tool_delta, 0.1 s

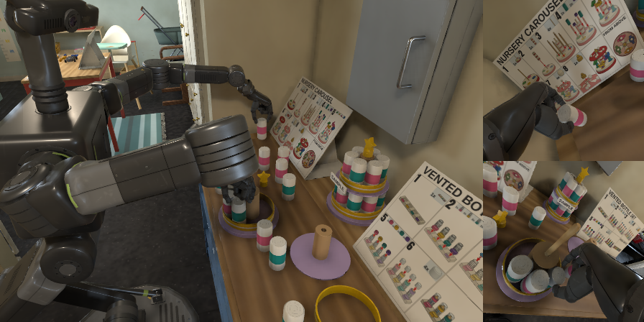R -17 553 677, 0 100 0, 100 0 -1, 29, tips 15 16 124, 15 76 126, 6 44 65, -10 42 58, -22 41 52. L 78 544 1198, 0 100 0, -98 0 -21, 21, tips 15 -21 124, 15 -71 125, 6 -44 70, -10 -40 62, -21 -40 56. Base. Camera 675, -1 53 85, 100 2 0

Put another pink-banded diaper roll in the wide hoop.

R487511479500500492506t500496500i500506500m500499507r500498504l500499503 L548529484500500508485t501486497i501513497m500500497r500500497l500500499 B500500500
